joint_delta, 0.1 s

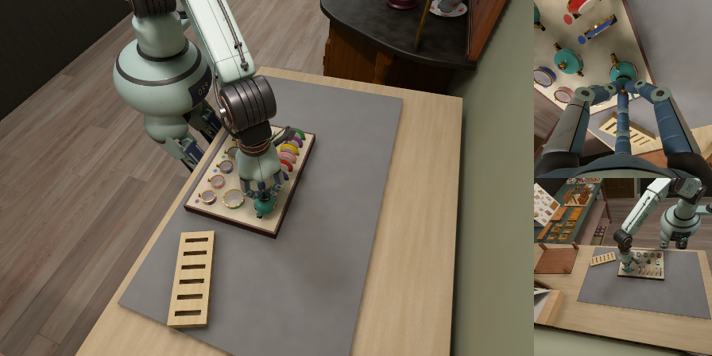R joints 40 47 71 6 57 13, 458 -403 95, 0 0 -100, 54 -84 -1, 6, tips 0 -11 147, 10 6 147, -9 6 147. Torso joints 280. Base. Camera 658 -758 682, -28 53 -80, 93 36 -8

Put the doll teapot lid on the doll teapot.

R500503497500500500494t500509496i490495494m511493493 B500500500
